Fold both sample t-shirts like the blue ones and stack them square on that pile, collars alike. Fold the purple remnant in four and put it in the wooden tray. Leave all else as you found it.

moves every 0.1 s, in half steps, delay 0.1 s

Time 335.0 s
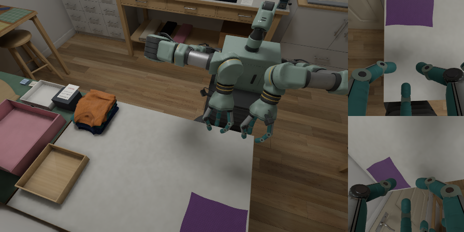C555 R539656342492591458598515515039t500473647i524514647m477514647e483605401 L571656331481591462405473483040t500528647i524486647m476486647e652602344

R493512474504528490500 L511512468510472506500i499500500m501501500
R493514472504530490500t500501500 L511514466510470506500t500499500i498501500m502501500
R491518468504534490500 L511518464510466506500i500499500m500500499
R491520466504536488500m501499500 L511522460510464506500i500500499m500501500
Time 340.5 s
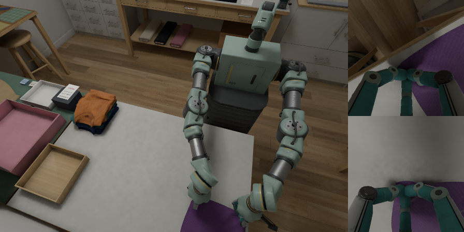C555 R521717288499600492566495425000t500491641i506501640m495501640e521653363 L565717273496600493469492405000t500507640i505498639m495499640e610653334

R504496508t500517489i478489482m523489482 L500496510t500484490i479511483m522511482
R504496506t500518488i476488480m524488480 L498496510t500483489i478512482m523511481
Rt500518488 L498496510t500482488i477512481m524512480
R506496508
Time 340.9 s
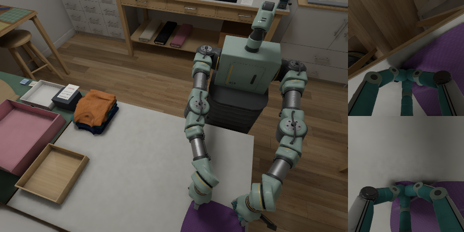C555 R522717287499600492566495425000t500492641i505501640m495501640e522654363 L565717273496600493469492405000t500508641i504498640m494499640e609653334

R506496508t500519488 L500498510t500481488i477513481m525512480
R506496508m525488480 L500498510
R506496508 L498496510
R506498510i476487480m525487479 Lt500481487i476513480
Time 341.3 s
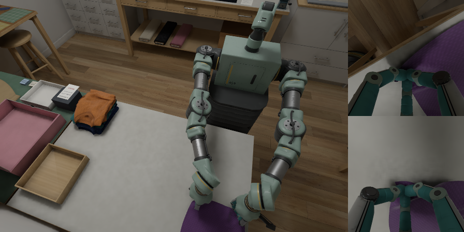C555 R523717287499600492566495425000t500492642i505501640m495501641e524654363 L564717273496600493469492405000t500507642i504498641m494499641e608653335

Rt500519487i475487479 Li476514479m526513478
hold
Lt500480487
Lt500506505i506496506m496495506
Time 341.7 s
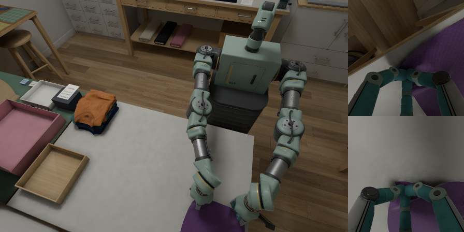C555 R524717287499600492566495425000t500492642i505501641m495501641e524654363 L563717273496600493469492405000t500507642i504498641m494499641e607653335

Lt500504504i504497505m497496505
Lt500501503i503498504m499497504
Lt500497501i499500502m502500502
Lt500496500i498501501m503501501
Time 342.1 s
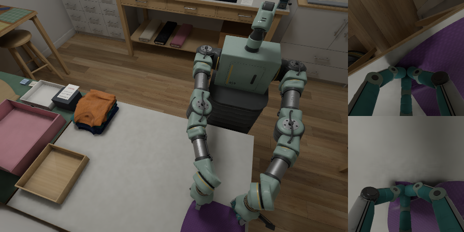C555 R524717287499600492566495425000t500492642i505501641m495501641e524654363 L563717273496600493469492405002t500510646i508496645m493496646e607653335

Lt500495500i497501501m504502501
L504502508t500494500i496502500m505502500
Lt500493499i495503500m505503500
Lt500492498i494503499m506503499
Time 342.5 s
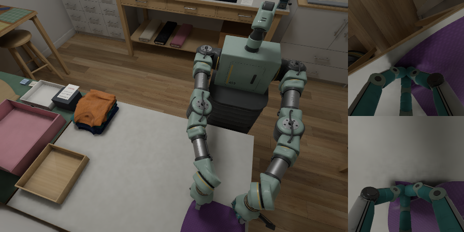C555 R523717287499600492566495425000t500492642i505501641m495501641e524654363 L563716273496600493469492405000t500508649i506496648m495497648e607653335

Lt500492496i493504496m508504496
L504498506t500479488i478513484m523513483
Lt500469479i466519469m534520468
Lt500465474i462522462m538522460
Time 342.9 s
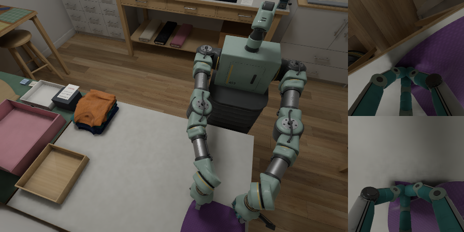C555 R523717287499600492566495425000t500492642i505501641m495501641e524654363 L563716273496600493469492405000t500506648i506497648m495497648e607653336

hold
Lt500467475
Li463521462
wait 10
R502492512 L504494512
R502486514 L506488514
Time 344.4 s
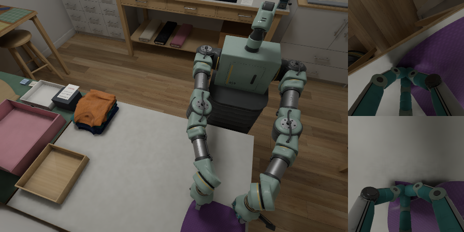C555 R523717287499600492566495425000t500492642i505501641m495501641e524654363 L563716273496600493469492405000t500505648i505497648m496497648e606653336

R502480514 L506482514
R502476514 L506480514
R502476514t500494505i505505506m495504506 L506480514
R502476514t500496505i504504506m497503506 L506480514
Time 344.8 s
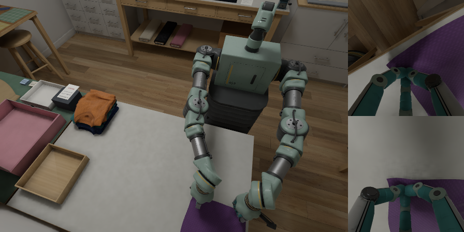C555 R524715288499600492566495425000t500492642i505501641m495501641e520651364 L564714274496600493469492405000t500505648i505497648m496497648e610650334

R502478514t500498503i502503504m498503504 L506480514
R502480512t500503501i498500502m503499501 L504484512t500499499i499501499m500501499
R502486510t500505500i496498500m505498500 L504488510t500500499i500501499
Rt500505500i496497500 Lm500501498
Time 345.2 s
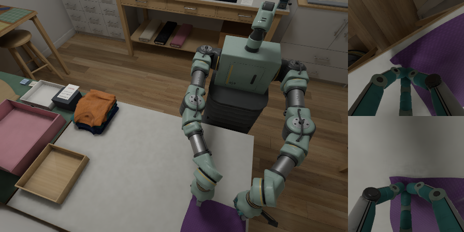C555 R524711289499600492566495425003t500489647i508505647m492504647e516649365 L564711275496600493469492405000t500506648i506497648m495497649e613648333

Rt500504499i496498498m504498498 Lt500494496i494505495m506505495
Rt500505497i493496496m507496496 Lt500493496i492505495m507505495
Lt500494497i494504496m506504496
Rt500505498 Lt500495497
Rt500503498i496498497m505498497 L502498504t500497497i497503497m503503497
R500498502498500502500t500500499i499500498m501500498 L500498504498500500500t500500498i500501498m500501498
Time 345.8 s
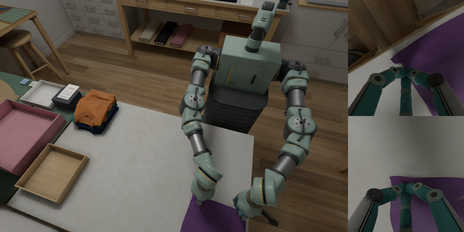C555 R524711289499600492566495425000t500492647i507504647m494503647e516648365 L564710275496600493469492405000t500507647i507497647m494496647e614647333

Rt500495499i505503499m495503499 L500498502t500507499i507497499m493497499
R500498500t500498500i502501500m497502500 L500498502496500500500t500504500i504498500m496498500
R500496500498500502500t500493500i507504500m493504500 L502498500t500508500i508495500m492495500
R500496500496500502500t500496500i504502500m496502500 L500498502496500500500t500505500i504497500m495497500
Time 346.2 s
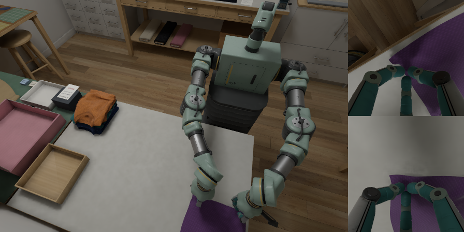C555 R524711288498600492566495425006t500489646i509505646m491505647e517648364 L564711275496600492469491405009t500513646i511495646m489495646e613648333

R500496502t500492500i507504500m493504500 L502496500t500507500i506496500m494496500
R498496502t500497500i503502500m497502500 L500496502i504497501
R500498500498500500500t500494500i506504500m494504500 L500496502496500500500t500505501i505497501m495497501
R500498500496500500500t500497500i503502500m496502500 L500498502t500503500
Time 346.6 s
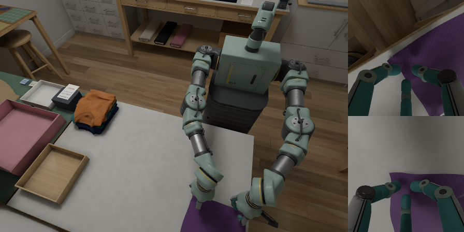C555 R523711287498599490566494426019t500482646i515509646m485509646e517648364 L563710274496599491469490406023t500520646i517491646m483491646e612648333

R500498502496500502500t500493500i506503500m494504500 L500498502t500505500i504497500m496497500
R500496502t500496500i503502500m496502500 L500498502498500502500t500502500i502498500m498498500
R500496502498500502500t500494500i506503500m494503500 L500498502t500505500i505497500m495497500
R500498500i504502500m496502500 L502498502496500500500t500503500i503498500m497498500
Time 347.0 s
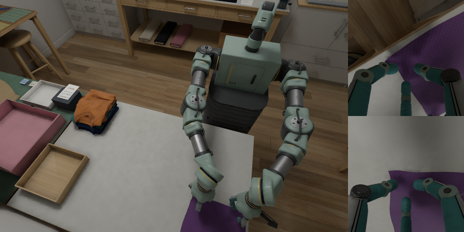C555 R523711286497599488567493426032t500475646i521512646m479512646e518649364 L563711273495599489469488406032t500524647i521488647m479488647e612648334

R500498500496500502500t500494500i506503500m495503500 L502498502t500506500i506497500m495497500
R500498502t500496500i503502500 L500498502496500500500t500503500i502499500m498499500
R500496502t500494500i505503500m495503500 L500496500t500506500i505497500m494497500
R498496502498500502500 L500498502
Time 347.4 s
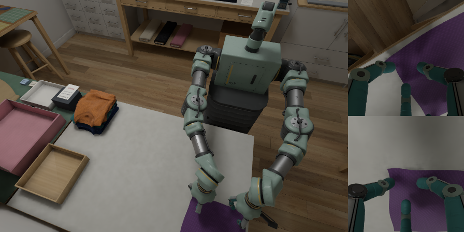C555 R523711285496599487567493426044t500469646i526515646m474515646e518649364 L562711272496599487469486406043t500530647i525485647m475485647e612648334

R500500502 L500502504498500500500
R500506504 L502506504i502499500
R502510506 L502510506
R502512508 L504512506
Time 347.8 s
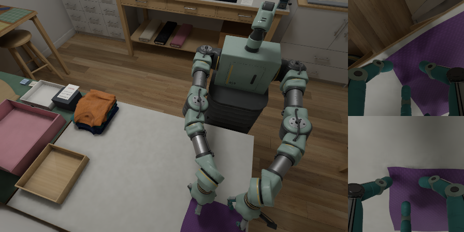C555 R523712284495599486567493426051t500466646i529517646m471517646e520649364 L562712271495599486469485406052t500534647i529483647m470483647e611649334

R502514508 L502514506
R500514506 L504514506
R500512506 L502512506
R500510506 L504510506
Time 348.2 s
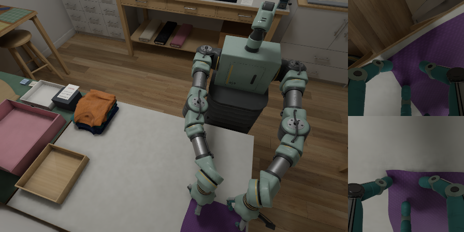C555 R523715284495599486567493426051t500466646i529517646m471517646e520651364 L562715271495599486469486406052t500534647i529483647m470483647e610650334

R502506508 L504506506
hold
R504500512 L504500512
R504500518502502498500i501501501 L506500518502500498500
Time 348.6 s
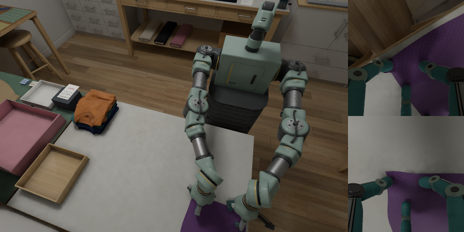C555 R523716284495599486567493426051t500466646i529517646m471517646e520652363 L562716271495599486469485406052t500534647i529483647m470483647e610651334

R506500524504502498500t500500501 L510500524506500498500m500499500
R507500530508500498500 L511500528508500498500i500499500
R509500532508500498500 L511500530508500498500
R511502534508500496500 L513500532508500498500
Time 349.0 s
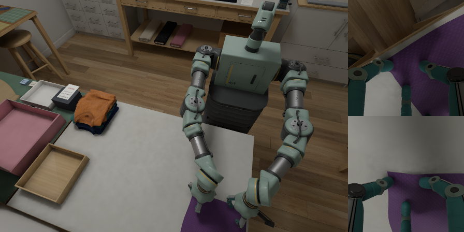C555 R524716288496599489566495425051t500467647i528518646m471517646e517651364 L563716275497599489469489406051t500534647i529484646m471484646e613651333

R511502534508500496500i502499501 L513500534508500498500
R511502536510500496500t500498500 L513498534508500498500i501498500
R513502536 L511498534508500498500m500498501
R513502536506500498500 L511498534506500498500
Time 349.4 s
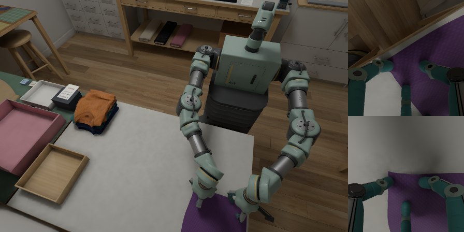C555 R526716293498600494566497425051t500467647i528517647m471517646e513650366 L565716280498600494468494405052t500534647i529483646m471483646e618649332

R511500536506500498500i503500501 L513500536506500498500i500500501
R511500536i504500501 L513500534i500501500m499499500
R509500534504500498500e484492504 L513500532504500498500
R509500530504500500500 L511500528504500498500
